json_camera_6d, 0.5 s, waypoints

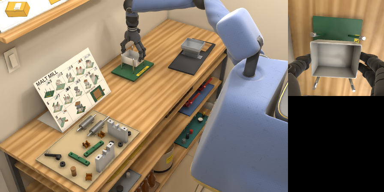R -73 -262 2222, -1 79 62, 84 34 -42, 113, tips 0 -71 177, 15 65 178, -15 65 178. Base. Camera 1297, 1 -78 -63
{"arm": {"position": [-0.073, -0.262, 2.222], "rotation": [0.544, -0.512, 0.665, 0.839, 0.341, -0.423], "gripper": 0.113, "thumb": [0.000, -0.071, 0.177], "index": [0.015, 0.065, 0.178], "middle": [-0.015, 0.065, 0.178]}, "base": [0.000, 0.000, 0.000]}

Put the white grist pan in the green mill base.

{"arm": {"position": [-0.072, -0.235, 2.243], "rotation": [0.545, -0.511, 0.665, 0.839, 0.348, -0.419], "gripper": 0.098, "thumb": [0.000, -0.060, 0.178], "index": [0.015, 0.056, 0.179], "middle": [-0.015, 0.056, 0.179]}, "base": [0.000, 0.000, 0.000]}
